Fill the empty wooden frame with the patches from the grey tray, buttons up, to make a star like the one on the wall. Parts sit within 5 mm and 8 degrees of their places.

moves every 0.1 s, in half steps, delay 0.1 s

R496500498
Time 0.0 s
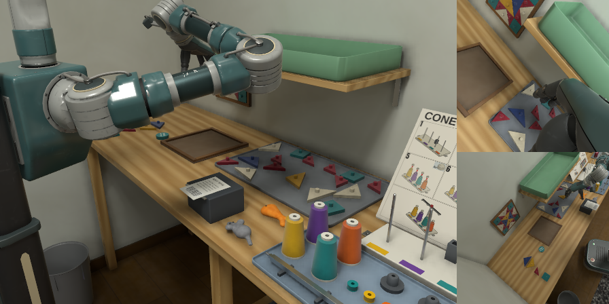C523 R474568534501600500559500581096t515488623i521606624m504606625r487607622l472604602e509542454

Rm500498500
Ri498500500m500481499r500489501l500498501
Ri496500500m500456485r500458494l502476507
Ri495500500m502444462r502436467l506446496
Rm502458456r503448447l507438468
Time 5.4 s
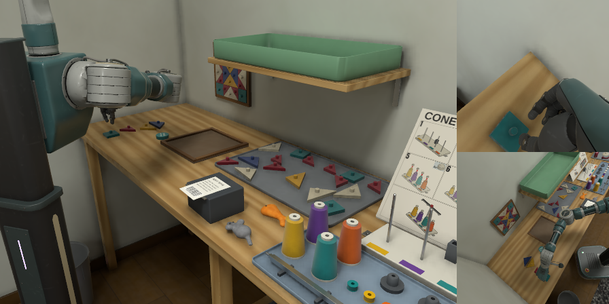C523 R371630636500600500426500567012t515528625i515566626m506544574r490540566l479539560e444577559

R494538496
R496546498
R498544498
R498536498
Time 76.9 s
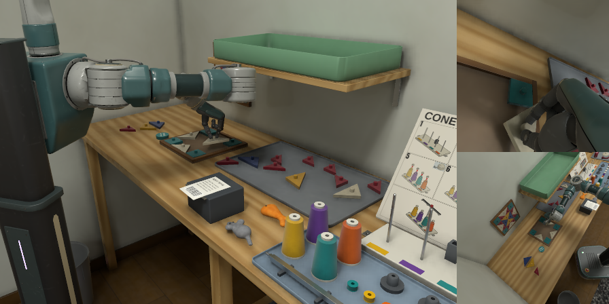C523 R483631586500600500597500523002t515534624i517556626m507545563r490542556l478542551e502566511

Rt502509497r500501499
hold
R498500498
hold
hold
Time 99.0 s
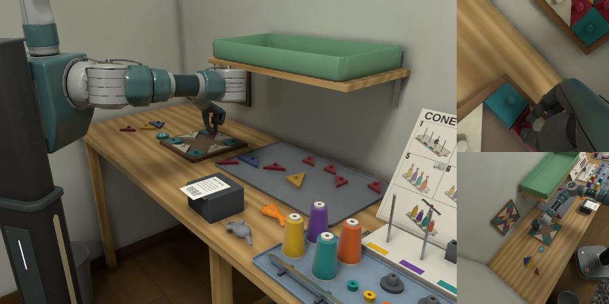C523 R480639618500600501564499576001t516536624i516558625m507545563r490543556l478542551e495569523

Rt500498500i500501500
Rt500498500i500502499
R496500496t500497500i499503500
Rt500495500i499506500m500498503r500500503l501498502e496498506
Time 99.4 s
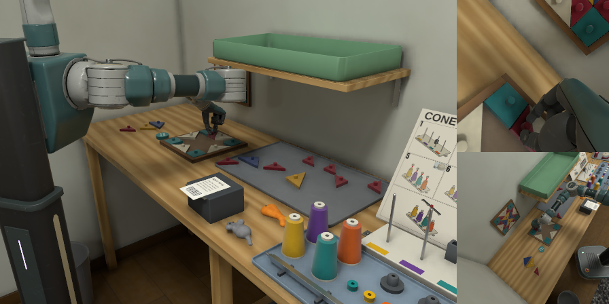C523 R480639618500600501564499576005t516533625i516560626m507545563r490543556l478542551e495569523

Ri499505500m500499504r500499504l501497503
Rm500499507r500498507l500498505
Rm500500504l500499504
Rr500501503
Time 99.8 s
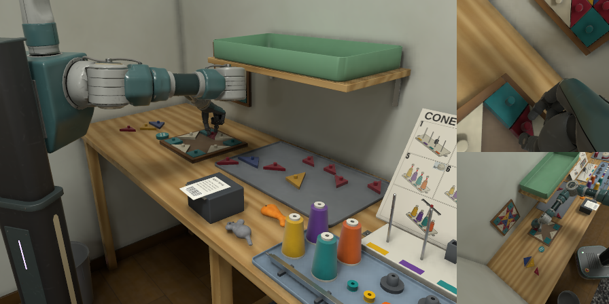C523 R479639618500600501564499576011t515528625i515565626m507544567r490541560l479539554e495568523

Rm499500502r500500502l501500502
R500490496r500500502
R501472492m500500502l501500502
R514458473m500500502
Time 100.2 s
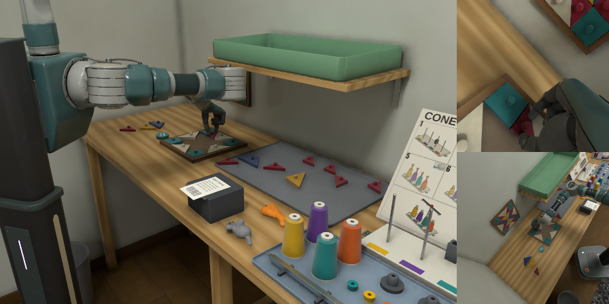C523 R480638618500600500564499576012t515528625i515566626m506544570r490541564l479539557e495568523

R532460446500498500500m500500502r500499501l500500502
R556472416498496500500m500500502
R571488395498494500500m500500502
R578498384500494500500e541486375
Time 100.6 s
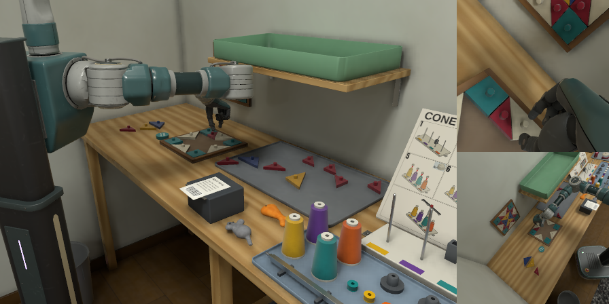C523 R486631609500600500564499577012t515528625i515566626m506543573r490540566l479539559e501564512

R580502382500494500500
R578500382500494500500
R578500382498494500500
R578500382498494500500
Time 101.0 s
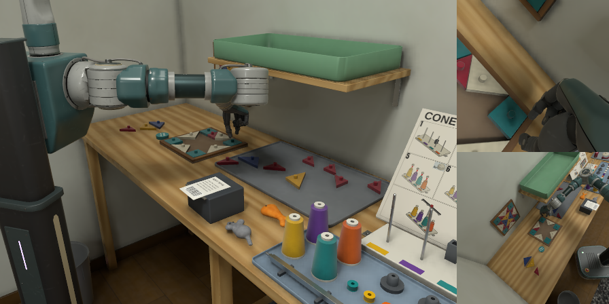C523 R502631585500600501560499580012t515528625i515566626m506543574r490540566l479539560e508562485

R580500382500494500500
R578502382500494500500
R578500384500494500500
R571500397500494500500
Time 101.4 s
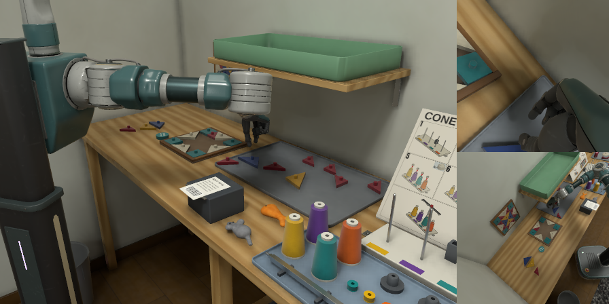C523 R519631562500600500557500582012t515528625i515566626m506543574r490540566l479539560e506559459

R560502411500494500500
R543504433
R531506452e495500482
R514506471e500506496
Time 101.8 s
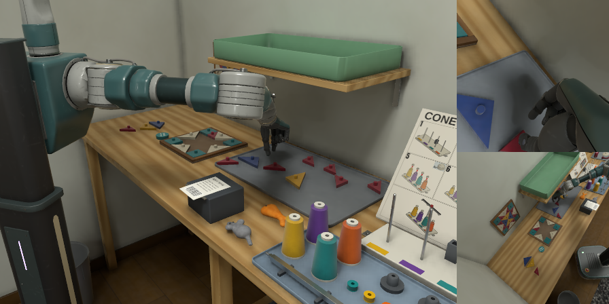C523 R532631544500600501554499584012t515528625i515566626m506543574r490540566l479539560e500556444

R503504488
R498502496
hold
hold
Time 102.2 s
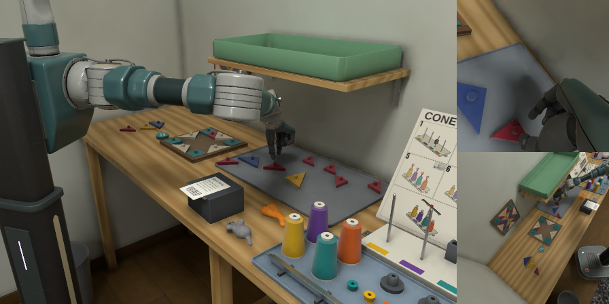C523 R534632540500600501554500584012t515528625i515566626m506543574r490540566l479539560e499557441

R494512502
R494524504
R496532504
R496530500
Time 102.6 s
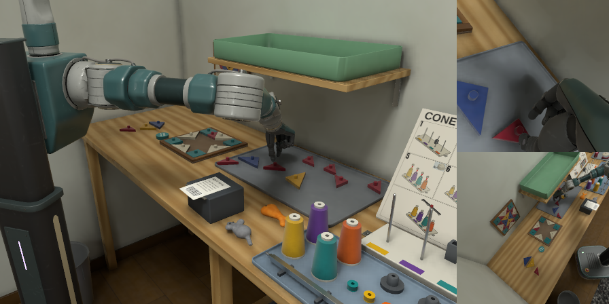C523 R534635541500600501554500584012t515528625i515566626m506543574r490540566l479539560e500557442

R496524498
R494516498
hold
R496504498
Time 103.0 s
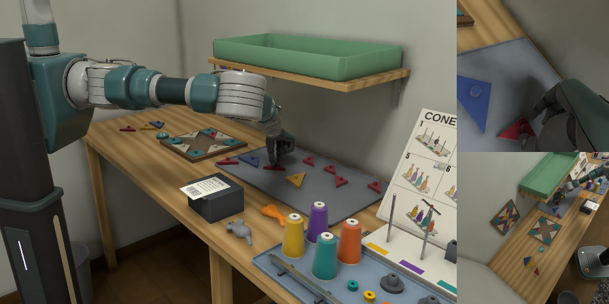C523 R534639541500600501554500584012t515528625i515566626m506543574r490540566l479539560e501557444

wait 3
Rt499506500i500494500
hold
Rt500506500i501494500
Rt500506500i501494500
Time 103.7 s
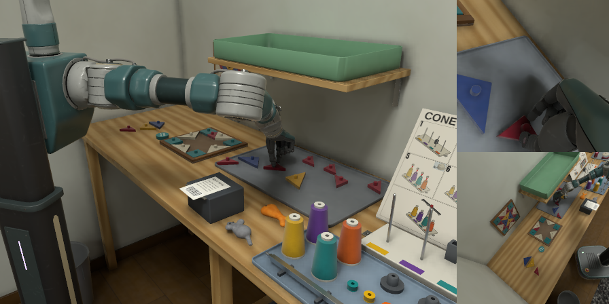C523 R534639541500600501554500584006t515532625i515562626m506543574r490540566l479539560e501557444

Rt500505500i501494500
Rt500502499i500497499
Rt501506497i501494497m500500499r500500499l500500499
Rt501509496i501491496m500500497r500500497l501500497
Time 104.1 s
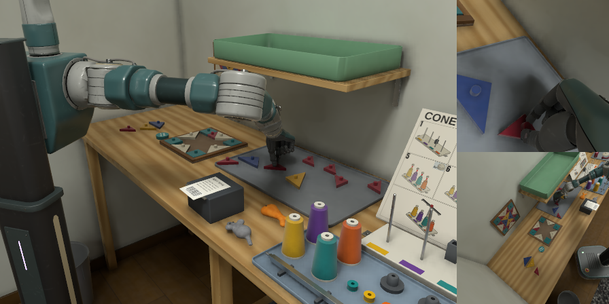C523 R534639541500600501554500584001t515535625i516559626m506543574r490540566l479539560e501557444

R494492500
R492476503500498500500m500500497r500500497l501501497
R481462513m500500497r500500497l501501497
R462456535500496500500t501508498m500500497
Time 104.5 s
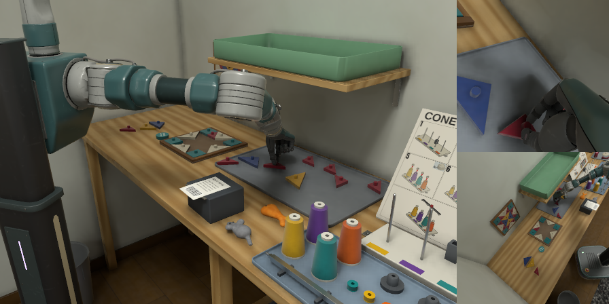C523 R534637541500600500553500585000t515536624i516558625m506544571r490540563l479539557e500557444

R440466558m500500497r500500497l500500498
R422482580500494500500m500500497r500501497l500500498
R412494591500492500500
R409500595498492500500m500500497r500501498l500501498
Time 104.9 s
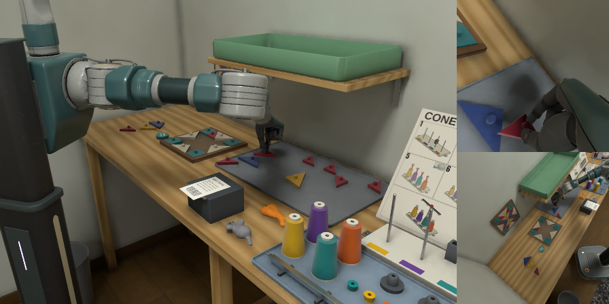C523 R527631549500600500552500586000t515535624i516558625m507544568r490540560l479540554e503558449

R409498595500494500500
R409498595500494500500m500500497r500501498
R410498591500494500500e512512611
R414498588500492500500m500501498r500501499l500501499e506508606
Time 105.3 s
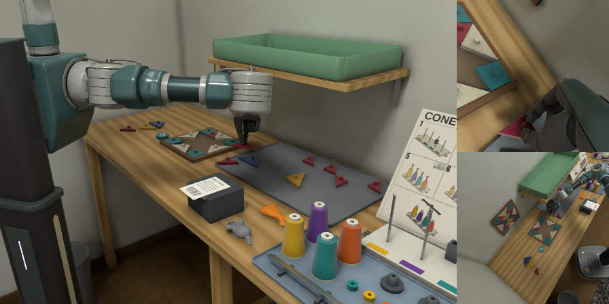C523 R507630571500600500547500588001t515535624i516558625m507544564r490541557l478541552e507561468

R423498578e499506598
R436504565502496500500
R451506548502496500500r499501499
R464506533
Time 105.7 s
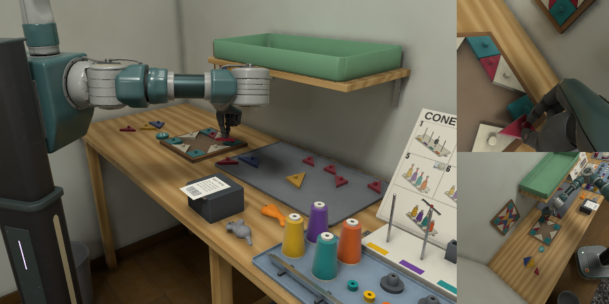C523 R492630587500600500543500590001t515535624i516558625m507545563r490542556l478542551e508562487

R479504518
hold
R496502498
hold
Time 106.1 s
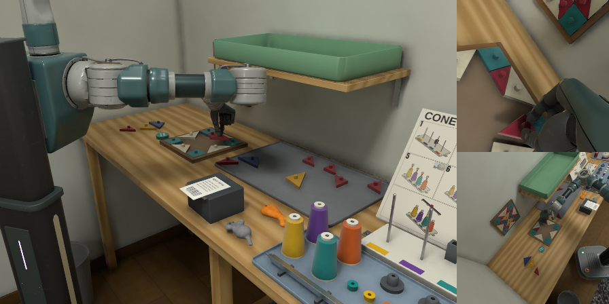C523 R488631592500600500542500591001t515535624i516558625m507545563r490543556l478542551e507563493

hold
R494510496500496500500
R492522497500494500500
R494528496
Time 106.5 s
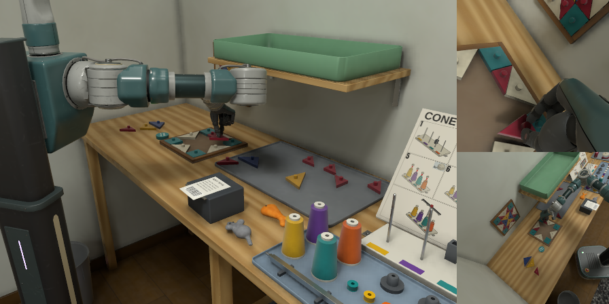C523 R488632592500600500541500591001t515535624i516558625m507545563r490543556l478542551e507563492

R496524498
R496520498
R498516498
R504510494
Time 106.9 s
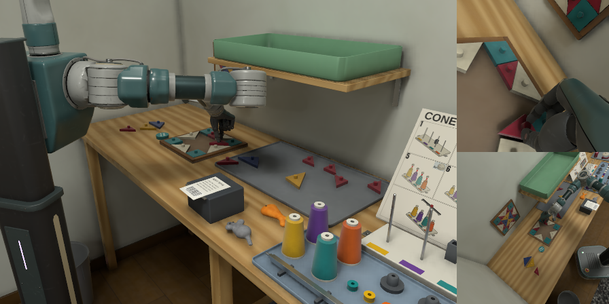C523 R487637592500600501540500592001t515535624i516558625m507545563r490543556l478542551e507565493

R511504489
R509504489
R502506494
hold
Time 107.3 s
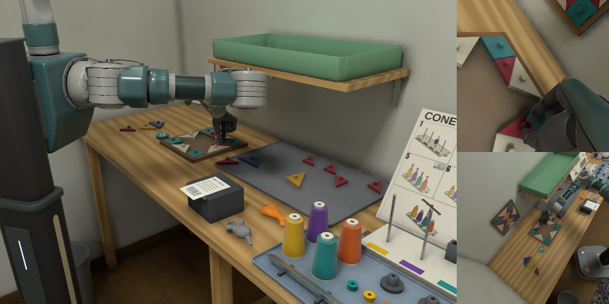C523 R489638591500600501540500592001t515536624i516558625m507545563r490543556l478542551e507565491

R496504498498500498500
hold
hold
Rt500506498i501494498
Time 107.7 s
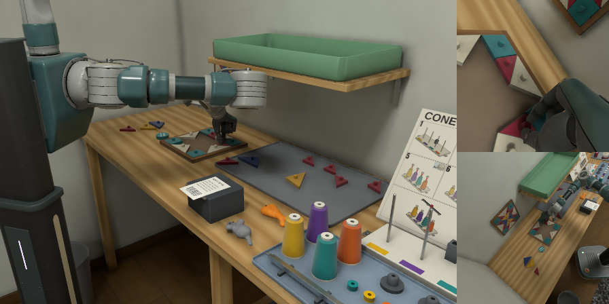C523 R489639591500600500540500592001t515536624i516558625m507545563r490543556l478542551e507565492

Rt500502499i500498499
Rt500499500i500501500
Rt500499500i500501500
Rt500498500i500502500
Rt500497500i500502500
Rt500495500i499505500m500500502r500499501l500499501
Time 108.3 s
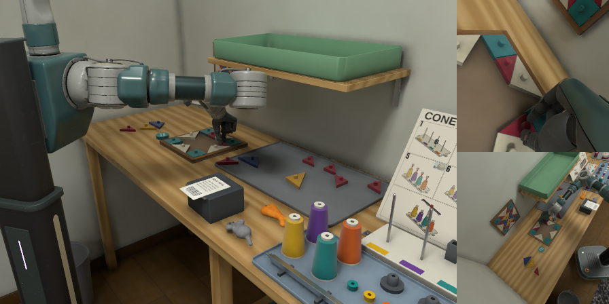C523 R489639591500600500540500592004t515533624i516560625m507545563r490543556l478542551e507565492

Rt500495500r501497503l500500503
Ri499504500m500499507r500498506l500499504
Ri500502500m500499504l501498506
R496496498m499499507r500500503
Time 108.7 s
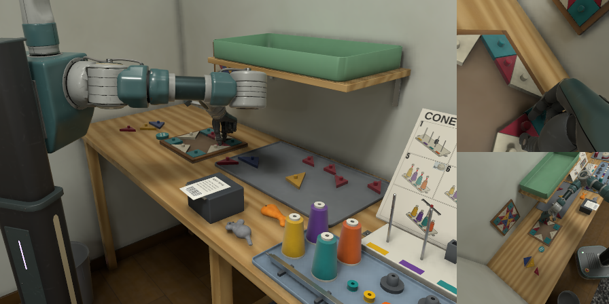C523 R489639590500600500540500592011t515528624i515565625m507544567r490540560l478541554e507565492

R496482496500498500500m499500505r500500502l500500502
R497466490500494500500m500500505r500500502l500500502
R500458472500480500500r500500502
R505460454500464500500r500500502
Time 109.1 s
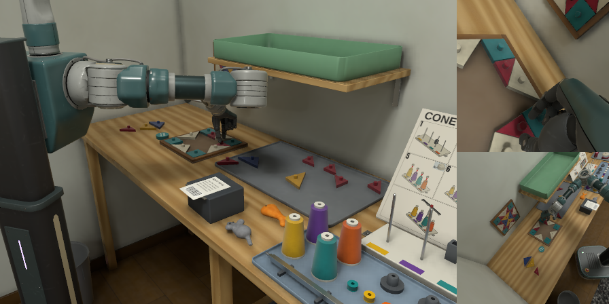C523 R489634590500600500537500593012t515528624i515566625m506543573r490540563l478540558e507564490

R507476433500446500500r500500502l501500501
R508492423500436500500r500500502
R508504419500434500500
R506504421500434500500
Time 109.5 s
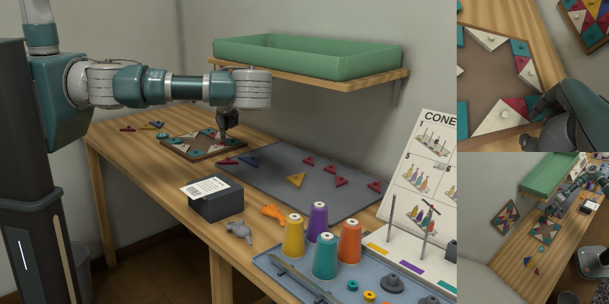C523 R491630576500600500500500600012t515528624i515566625m507544574r490540566l479539560e508561475

R506504421500436498500
R506504423500436498500
R505504431500444500500
R502504446498452500500
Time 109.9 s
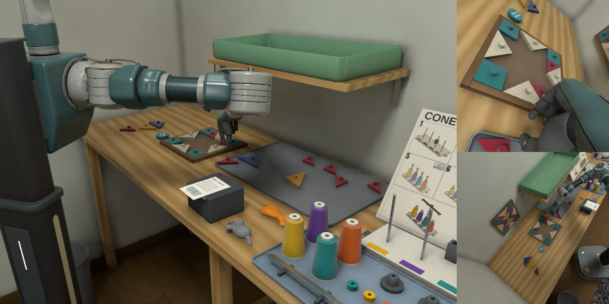C523 R494631561501600501458500591012t515528624i515566625m507544574r490540566l479539560e506559461

R501504460498466500500
R498504474498476500500
R497504484500488500500
hold
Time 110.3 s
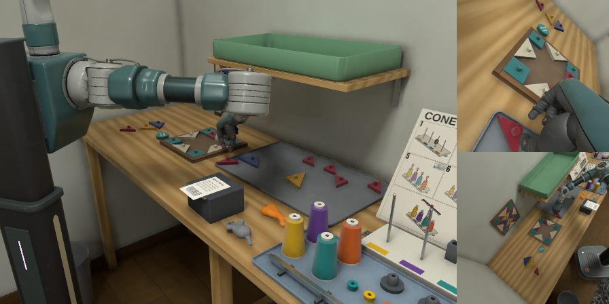C523 R494631554500600500439500579012t515528624i515566625m507544574r490540566l479539560e505559457

hold
hold
R496512502
R496524504
R494532502
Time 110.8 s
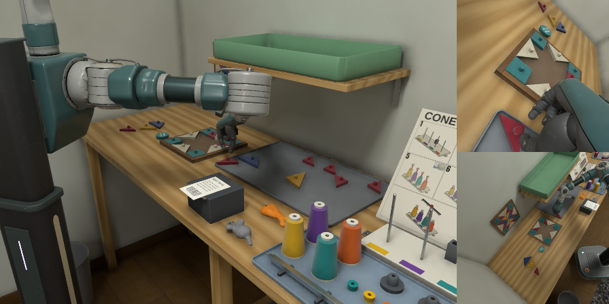C523 R494632554500600501439499579012t515528624i515566625m507544574r490540566l479539560e505559457

R496530500
R496522498
R496516498
hold
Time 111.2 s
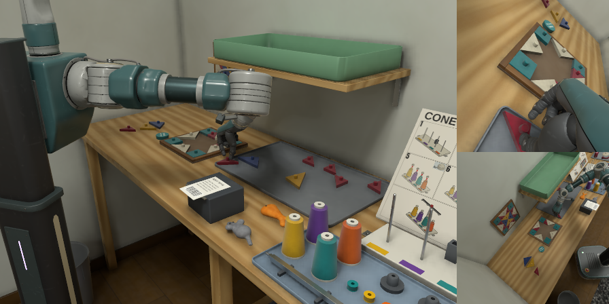C523 R494638554500600500439500579012t515528624i515566625m507544574r490540566l479539560e506560459

hold
hold
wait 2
Rt500504500i500495500
R496500498
